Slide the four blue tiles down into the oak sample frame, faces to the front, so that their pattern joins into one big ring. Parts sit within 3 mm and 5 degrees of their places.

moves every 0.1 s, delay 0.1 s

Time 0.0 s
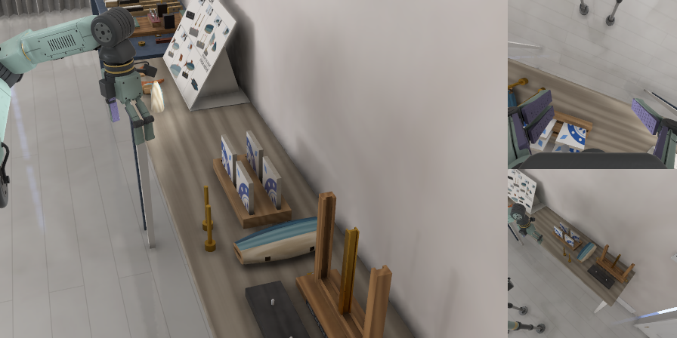C533 R430683575504600500438503579120e349657604

hold
R500497500
R500491500e500491500
R500486500e500485500
R500486500e500485500
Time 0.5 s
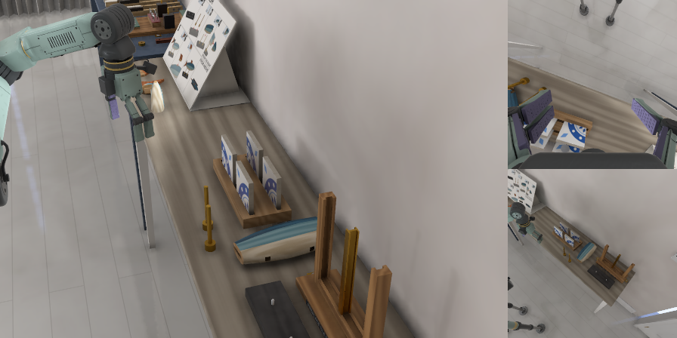C533 R430682575504600500438503579120e349656604

R500494500
hold
R500500500
hold
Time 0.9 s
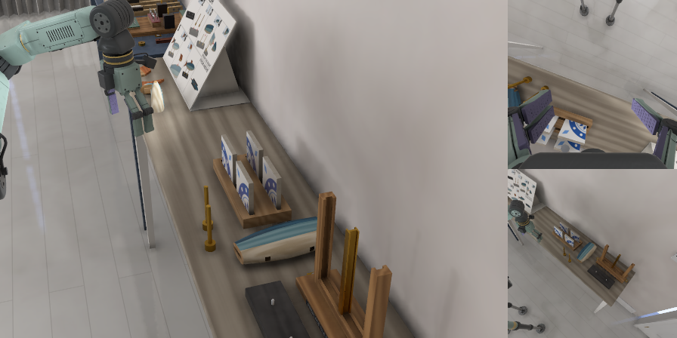C533 R430678575504600500438503579120e349652604

hold
hold
B503498500
B508492499
B514485498
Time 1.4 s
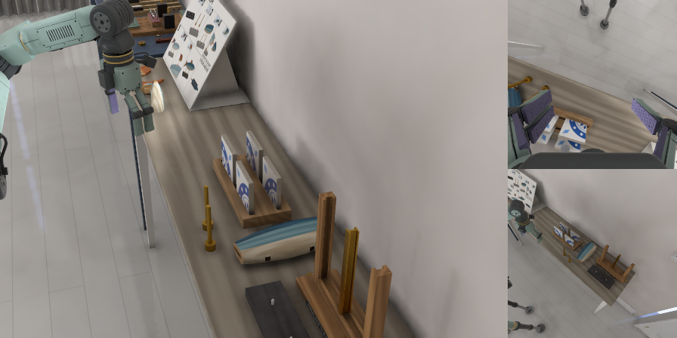C533 R430678574504600500438503579120e350652604

B521479497
B527474496
B532468496
B535464496
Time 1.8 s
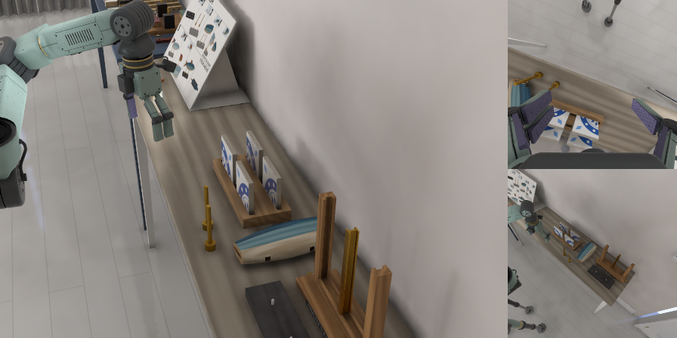C533 R444678567504600499439503579120e361652598

B538462495
B540460494
B541460494
B541460495
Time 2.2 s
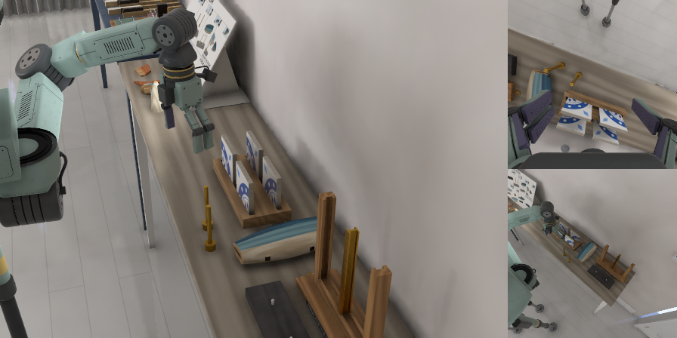C533 R466678554504600499440503580120e384652587

B539461495
B536463495
B534466496
B529472496
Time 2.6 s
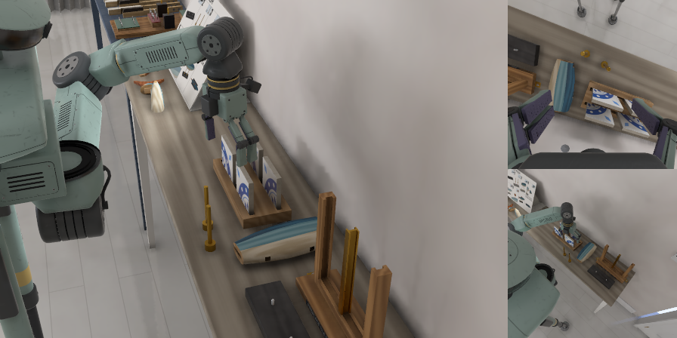C533 R486678543504600499441503581120e407652575

B524477497
B517482498
B511489499
B505495499
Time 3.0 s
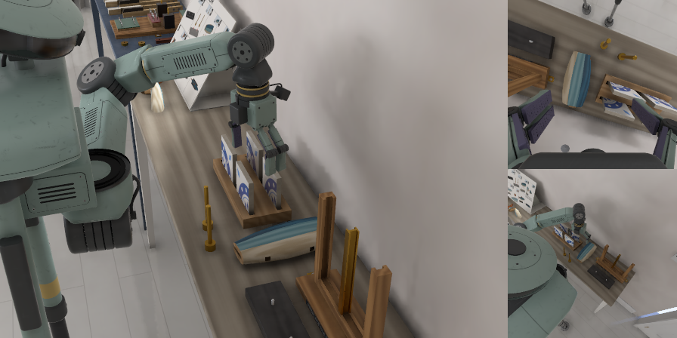C533 R501678534504600500442502582120e421652568

hold
hold
hold
hold
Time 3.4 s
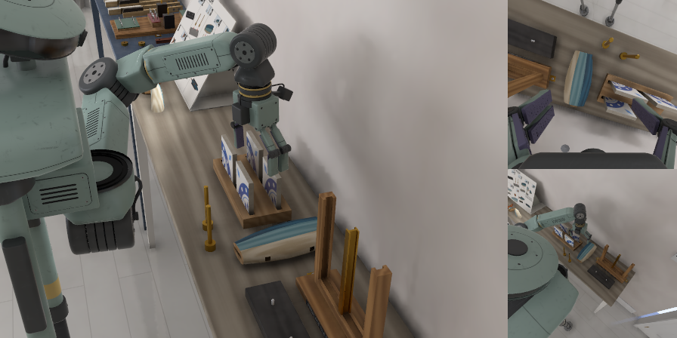C533 R501678534504600499442503582120e423652567

R499501506502505500460e494493497
R497502512505511500460e489484493
R496503516510523502460e485477491
R497504516514534503460e486473488
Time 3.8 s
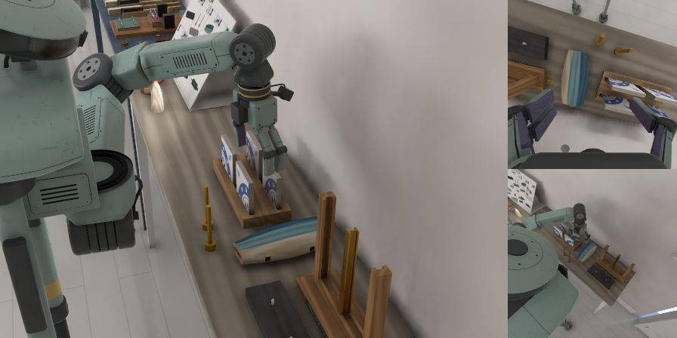C533 R501679537504600504453498588112e420649566

R497506515515540506460e493485493
R496507516514542509460e498496498
R497509515513543512460e499491496
R497510513512543515460e501492497
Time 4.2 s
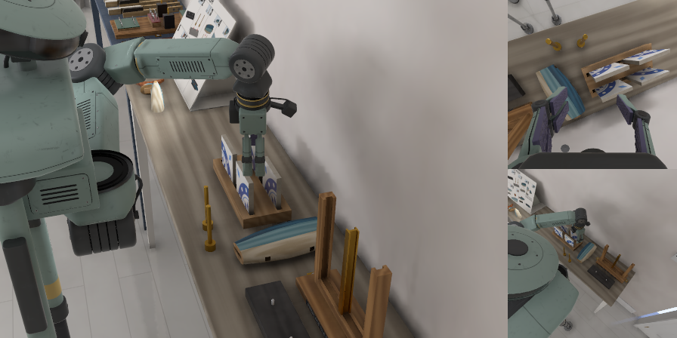C533 R500682544502597524513476596076e417642563

R497511512511541519460e509496500
R497512511511539521466e514498501
R498512510512536524500e518494500
R497511508512533526500
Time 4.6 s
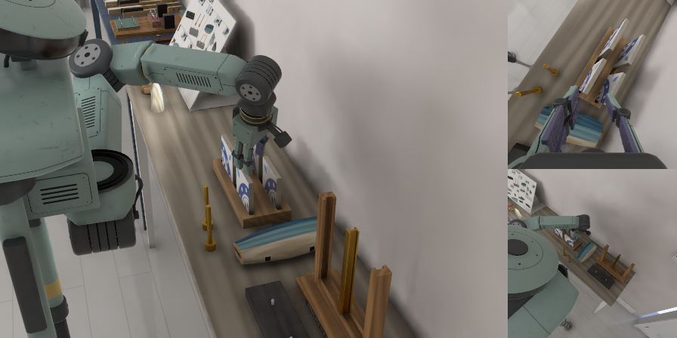C533 R498687549494591542572475565040e420640562

R498511507511527525500e525497501
R498512507510521522500e525500501
R499513505506512515500e516499501
R499512504503506508500e507493497
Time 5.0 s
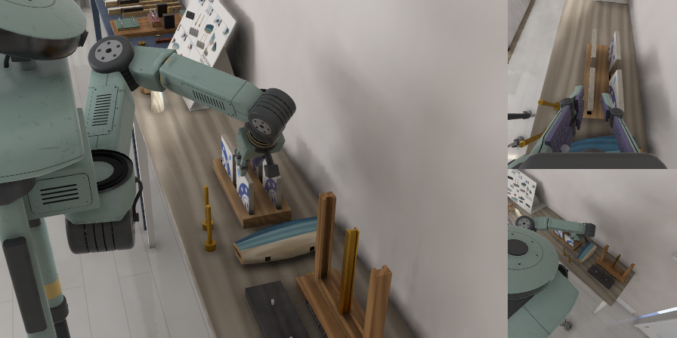C533 R498692553483579560595497531029e429638562

R499507502e501492496
hold
R500500500
hold
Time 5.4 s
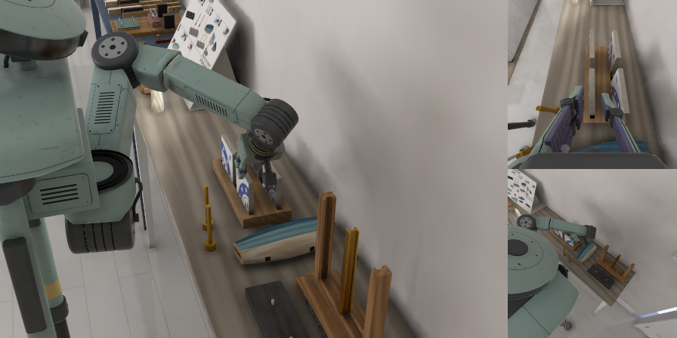C533 R497694553482577561596501528029e431636561

R500501500
R500508500
R500516500501500500494
R500522500
R500525500
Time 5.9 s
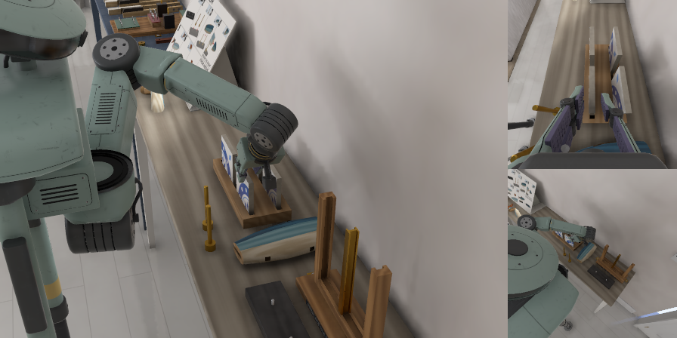C533 R497698553482577562596500528028e432637562

R499520500
R500512500
R500505499
hold
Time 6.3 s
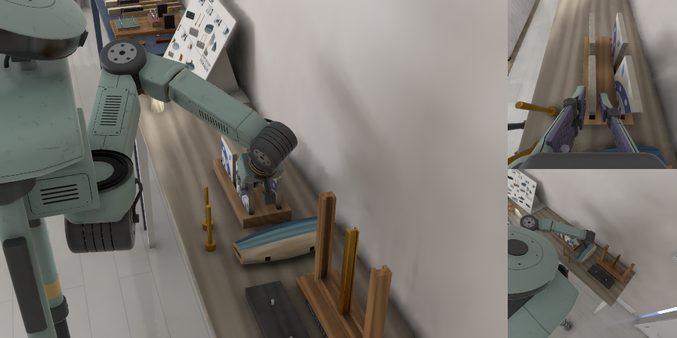C533 R497706554482576562596500528023e434640563

R500500500
R500500500500500500478
hold
hold
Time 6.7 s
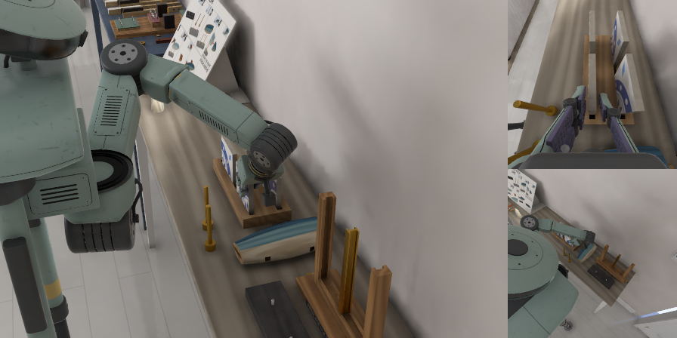C533 R497707553482576562596500528020e434641563

hold
hold
hold
hold
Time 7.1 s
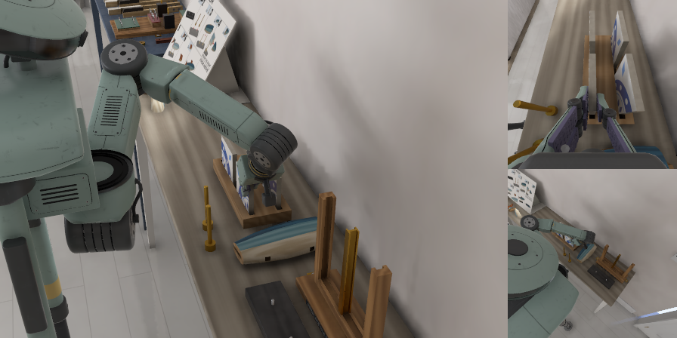C533 R497707553482576562596500528012e434641563

hold
hold
hold
R500495502496500498500
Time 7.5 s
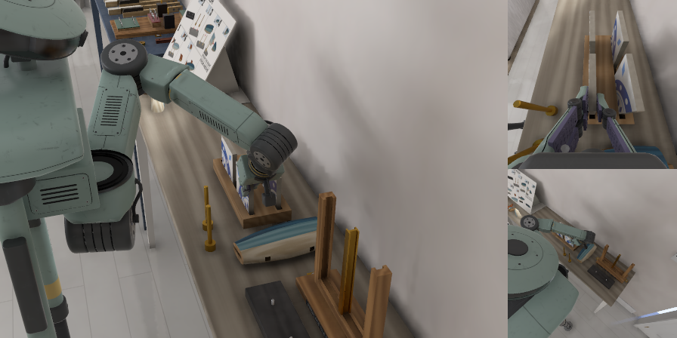C533 R497707553482576562596500528012e434641563

R499489504490500497500
R497484507482500494500
R496482510475500492500e452513500
R496482513471500491500e453513497
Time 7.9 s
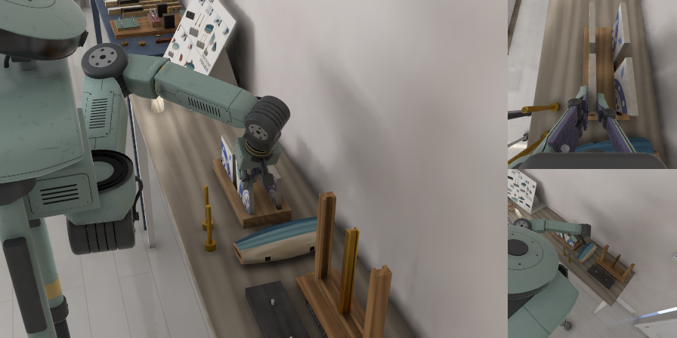C533 R497703555486586549596500528012e424643564

R496485515469500490500e461523499
R495491515468500490500e470526500
R495496516467500490500e474523499
R495501516468500490500
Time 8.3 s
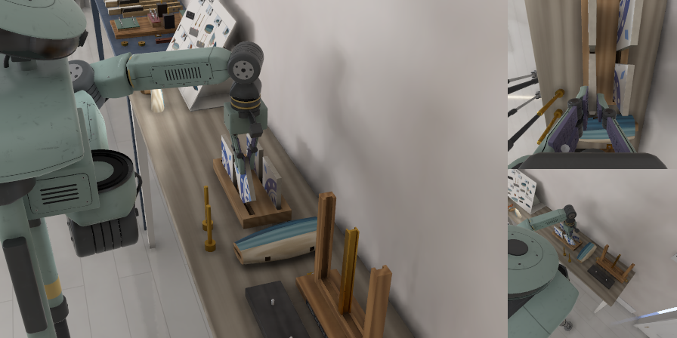C533 R495696562501600498596500528012e407652564

R496505515469500490500
R496511514469500490500e496536504
R496515513469500491500e498529502
R496517511473500492500e503532504
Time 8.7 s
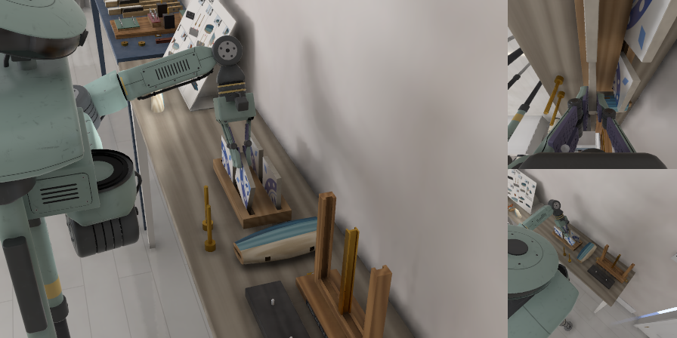C533 R493700568515586451596500528012e402667565

R498518508478500493500e505534502
R499515505485500495500
R499509503491500497500
R499504501496500499500
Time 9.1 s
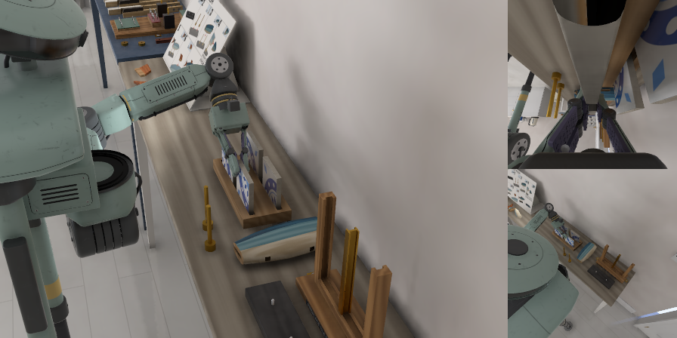C533 R492706571521567429596500528012e404680566

hold
hold
R500501500500500500516
hold
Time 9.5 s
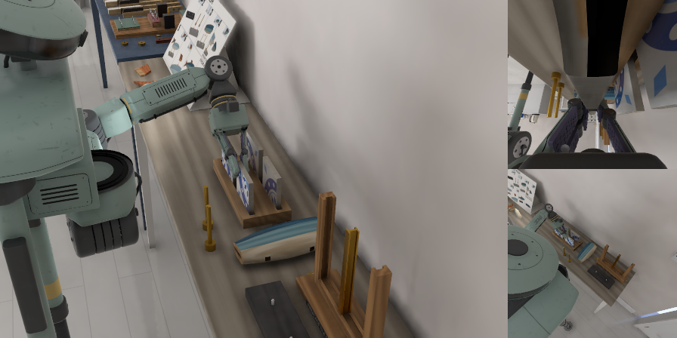C533 R492707572522564427596500528012e405682566

hold
hold
hold
hold
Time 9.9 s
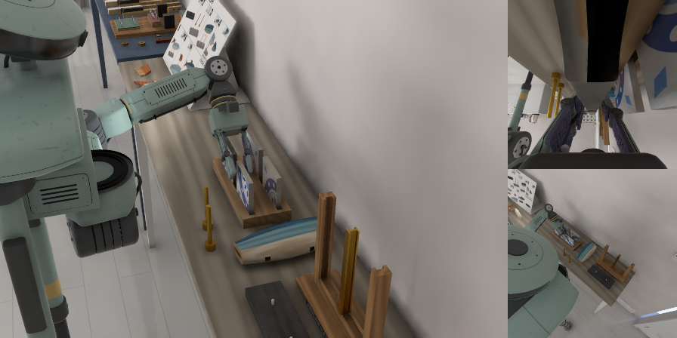C533 R492707572522564427596500528028e405682566

R501499498503500501500
R502497494507500502500
R502496492513500504500
R502497492519500506500
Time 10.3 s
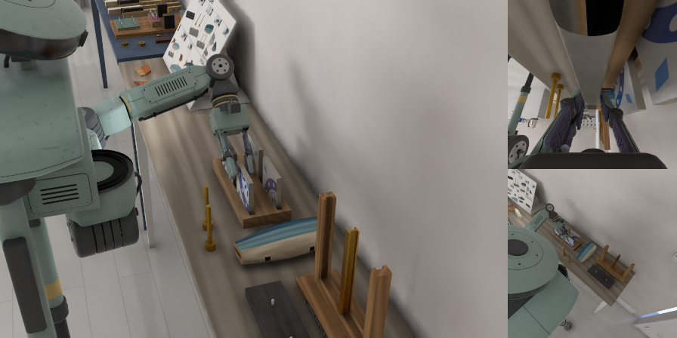C533 R492707570520570431596500528028e404680566

R502497493523500507500
R502497493524500507500
R502496493523500507500e498465496
R502496493524500508500
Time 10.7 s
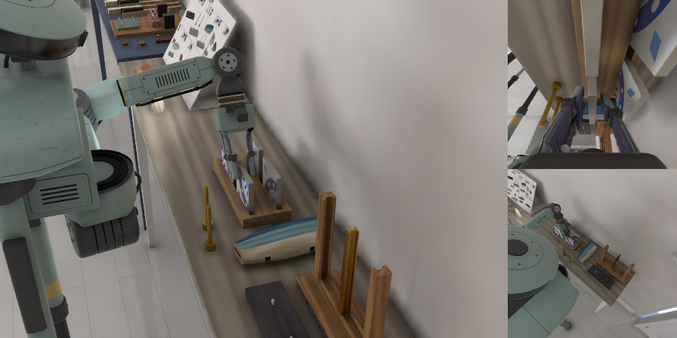C533 R493706567512590459596500528028e401669565

R502496493523500507494
R502496494522500507500
R502496494518500505500
R502496493512500503500
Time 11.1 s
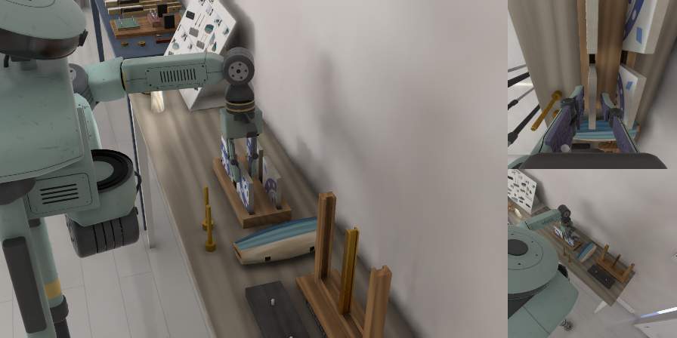C533 R494704564502600492596500528028e403653563

R502497495507500502500
R501499498
R500500499500500500474
R500500500
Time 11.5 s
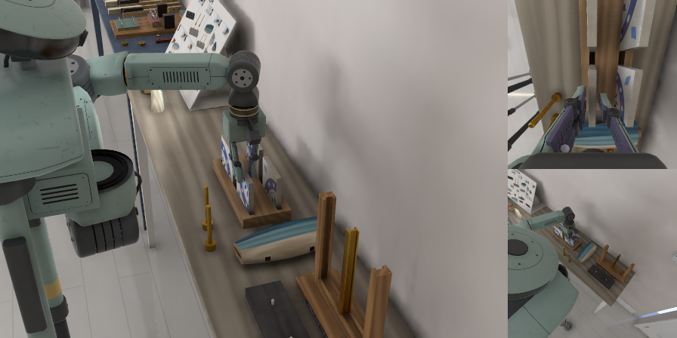C533 R495703562500600501596500528021e404648562

hold
hold
hold
hold
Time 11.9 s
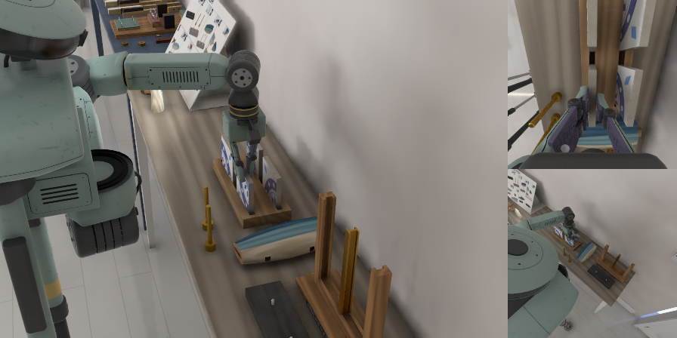C533 R495703562500600500596500528012e404648562

hold
hold
hold
hold
R500491500
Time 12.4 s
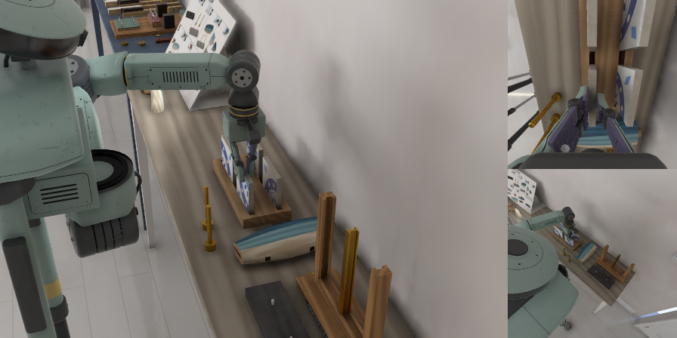C533 R495703562500600500596500528012e404648562

R500479500
R500461499
R501446497
R504438492504500497500e507481494
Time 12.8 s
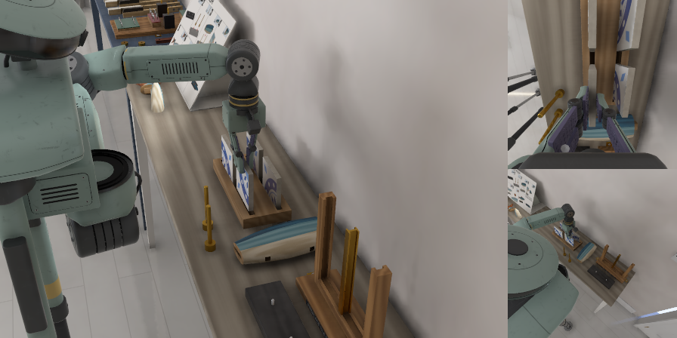C533 R495694562500600500596500528012e405645561

R507439485507500494500e506489497
R510442476510500491500e508492499
R513449469511500490500e512493501
R517456459508500489500e521495503
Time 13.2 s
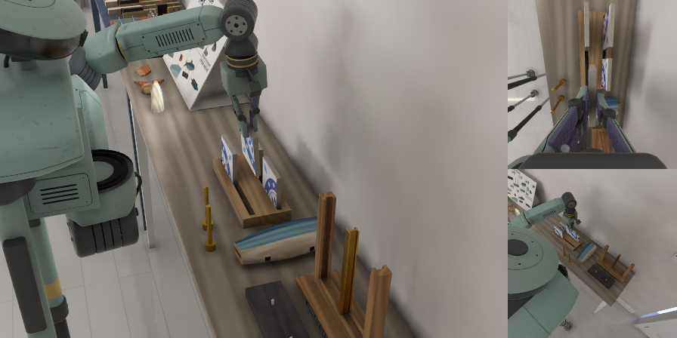C533 R497668556509599510595489528012e407638559

R520462452505500490500e532498507
R522470447501500492500e542496506
R523476444497501495500e546491502
R523482442494501499500e549487497
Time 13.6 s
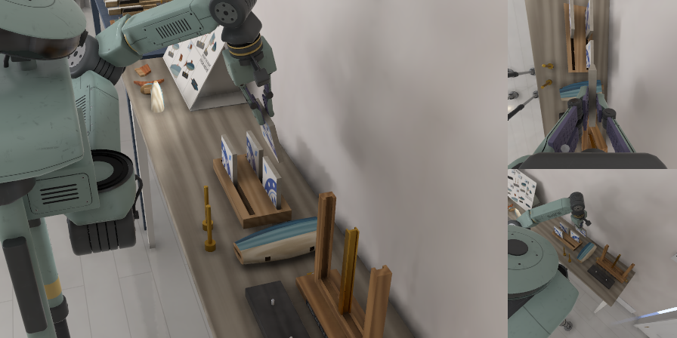C533 R504652539522596518593474526012e420636561

R524486441492501502500e550482491
R525490440492501507500e555479485
R527492440492500510500e558479478
R530495443493500512500
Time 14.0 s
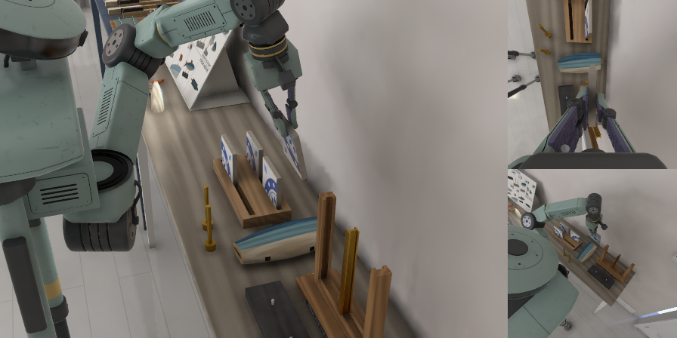C533 R515645510519598508594479527012e443628556

R532498447495500513500e558483467
R534502455497500510500e556492469
R533506466499500505500e546501475
R527507478
